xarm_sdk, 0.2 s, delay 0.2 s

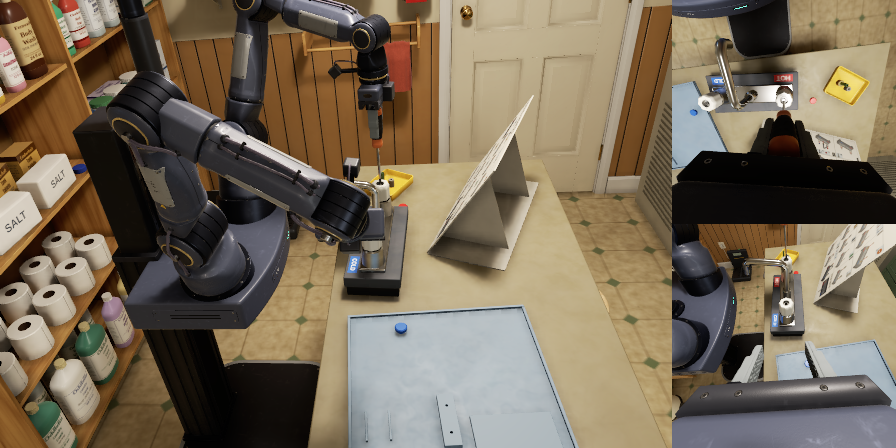R 390 -246 281, 0 71 -71, 100 0 0, 58. L 412 148 300, 0 0 -100, 20 98 0, 29. Base. Camera 489 -1052 867, -14 81 -57, 99 10 -10
right.set_servo_cartesian([389.8, -246.0, 280.7, 179.8, -44.8, 90.3])
right.set_gripper_position(452)
left.set_servo_cartesian([412.2, 148.0, 300.0, -179.7, 0.1, 168.6])
left.set_gripper_position(223)
base.move(0.0, 0.0, 0.0)

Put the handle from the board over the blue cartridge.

right.set_servo_cartesian([390.1, -246.2, 280.5, 179.9, -44.9, 90.3])
left.set_servo_cartesian([412.5, 146.2, 299.8, -179.9, 0.2, 224.5])
left.set_gripper_position(0)
base.move(0.0, -0.1, 0.0)
